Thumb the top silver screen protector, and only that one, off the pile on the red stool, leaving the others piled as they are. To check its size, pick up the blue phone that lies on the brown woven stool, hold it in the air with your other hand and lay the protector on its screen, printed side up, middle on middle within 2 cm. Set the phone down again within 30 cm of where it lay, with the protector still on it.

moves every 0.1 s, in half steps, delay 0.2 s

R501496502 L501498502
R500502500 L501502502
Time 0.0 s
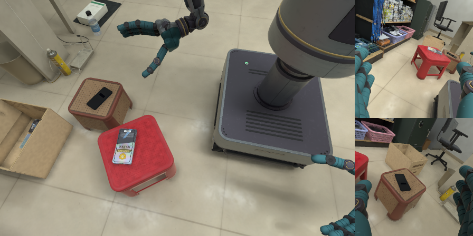C563 R450659425411523461455458579202t500381732i537616735m500616735r463616735e498532458 L621658262401511493489468594202t500620732i537383734m500383734r463383734e727540289

R500516500e502522499 L500516500e498520501
R502534499e502540499 L500534500e498538501
R503544500e502550499 L501546502e497550502
R501542502e504548499 L501542502e497550502
R501536502e501542502 L500536500e500542500
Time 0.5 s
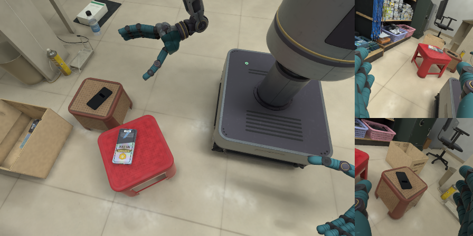C563 R450666425411523461455458579202t500381732i537616735m500616735r463616735e498538458 L621665262401512493490468594202t500620732i537383734m500383734r463383734e727547289

R500524500e497528502 L500524500e505528496
Re496512501
hold
R501496502
hold
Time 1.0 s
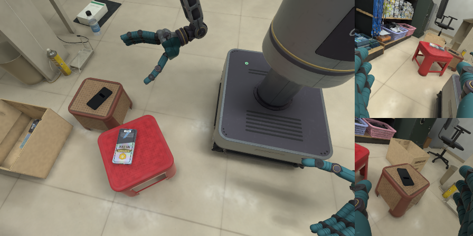C563 R449671425411523461455458579202t500381732i537616735m500616735r463616735e498544458 L621670262401511493489468594202t500620732i537383734m500383734r463383734e727553289

hold
Ri500502499r500502499
Ri500512495r500512495
Ri500523489r500523489
Ri500532483r500532483
Ri500532481r500532481
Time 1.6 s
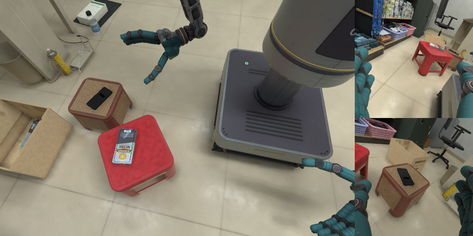C563 R450672425411523461455458579202t500381732i537627730m500616735r463627730e498544458 L621671262401511493489468594202t500620732i537383734m500383734r463383734e727553289

Ri500526482r500526482
hold
Ri500508493r500508493
Ri500503497r500503497
Li500499500r500499500
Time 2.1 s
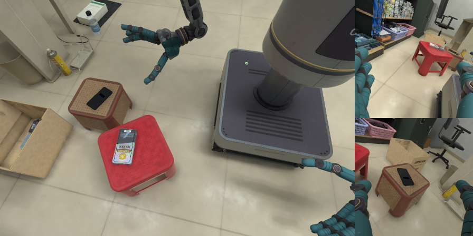C563 R450672425411523461455458579202t500380732i537663708m500616735r463663708e498544458 L621671262401511493489468594202t500620732i537383734m500383734r463383734e727553289

Li500488495r500488495
Li500477489r500477489
Li500469484r500469484
Li500468481r500468481
Li500474482r500474482
Li500484487r500484487
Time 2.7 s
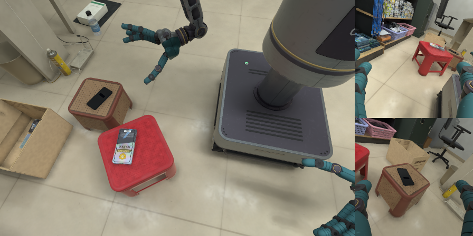C563 R450672425411523461455458579202t500381732i537664706m500616735r463664706e498544458 L621671262401511493489468594202t500620732i537357722m500383734r463357722e727553289

hold
hold
R499496488502498499500t500504500m500496500 Lt500495500i500497497m500505500r500497497
R494496475505494494500t500510500m500490500 Lt500490500m500510500
R488496452509490489500t500512500m500488500 Lt500489500m500512500
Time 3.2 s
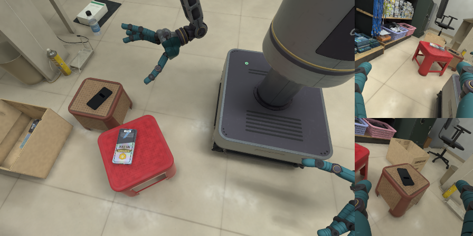C563 R450672425411523461455458579202t500381732i537664706m500616735r463664706e497544458 L621671262401511493489468594202t500619732i537340710m500383734r463340710e727553289

R483494436513486483500t500507500m500498500 Lt500490500m500511500
R479494416516484478500t500505502i500497503m500491503r500497503 Lt500492500m500511500
R475494407518480477500t500497500i500501500m500499500r500501500 Lt500493500m500511500
R475494400518478477500t500501499m500497499 Lt500494499m500511499
R476494402518478474500t500502499i500501499m500501498r500501499 L501496502t500494499m500511500
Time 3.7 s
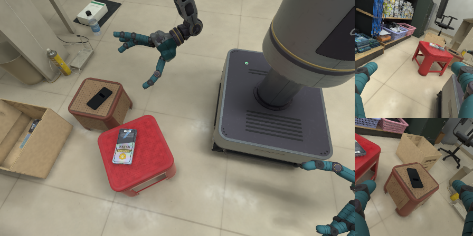C563 R445672405421541454439457566182t500392733i537663707m500602737r463663707e482529446 L621671262401511493490468594173t500604733i537340711m500403735r463340711e727553289

R475492400518480474500t500502500m500498500 Lt500493499m500510500
R473492401518480474500t500513503i500495505m500480504r500495505 Lt500492500m500506500
R475494400520478476500t500501500i500501500m500499500r500501500e451412402 Lt500491500
R475492400521478475500t500505501i500498502m500493501r500498502e460412396 Lt500491500
R475492400521480475500t500496498i500502498m500511497r500502498e467412393 Lt500497501i500497497m500511501r500497497
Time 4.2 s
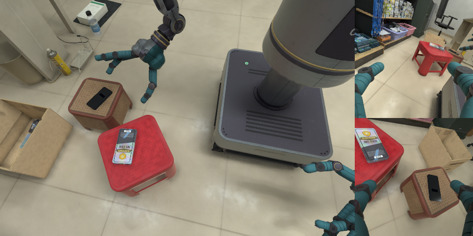C563 R440672381439562450421462548168t500397734i537663708m500594737r463662708e466508422 L621671262401511493489468594151t500595732i537340711m500415734r463340711e727553289

R472492399521480475500r500502498e477420396 Lt500501500i500495496m500501500r500495496
R474494398521480475500i500505496 Lt500497500m500499500
R474492398520480476500r500505496 Li500494495r500494495
R476494399520480476500i500503497e497454421 Li500498498r500498498
R477494403520480476500r500502498e501468453
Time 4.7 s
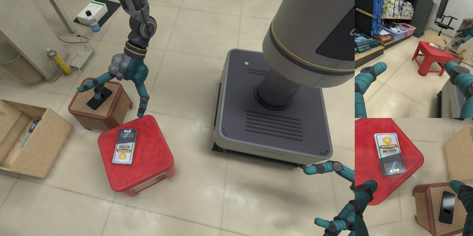C563 R434673351467583454406476524179t500395732i537663708m500602735r463662709e460489395 L621671262401512493489468594143t500589732i537336707m500417735r463336707e727553289

R482494417518482480500r500501499e501486487 Li500499499r500499499
R483492436514486485500e500506524 Li500497497r500497497
R493496449511490487500
R494498460506492491500e505558590
R489494478502496496500e509560587
